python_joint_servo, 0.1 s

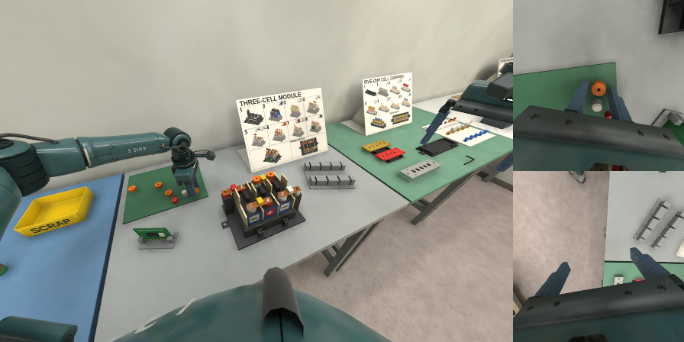R joints 121 63 -101 89 -76 107 -108, 451 -387 297, -1 -1 -100, 71 70 -1, 110. L joints 87 46 -103 82 -90 74 -44, 524 282 29, 0 -1 -100, -98 -18 0, 37. Torso joints 412. Base. Camera 113 8 498, 75 8 -66, 10 -99 0
right.servo_j([2.109, 1.101, -1.767, 1.554, -1.334, 1.868, -1.883])
right.gripper.move(0.110)
left.servo_j([1.510, 0.799, -1.800, 1.424, -1.568, 1.292, -0.761])
left.gripper.move(0.037)
torso.move(0.412)
base.move(0.000, 0.000, 0.000)

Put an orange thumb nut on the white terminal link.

left.servo_j([1.510, 0.801, -1.800, 1.427, -1.569, 1.291, -0.760])
left.gripper.move(0.000)
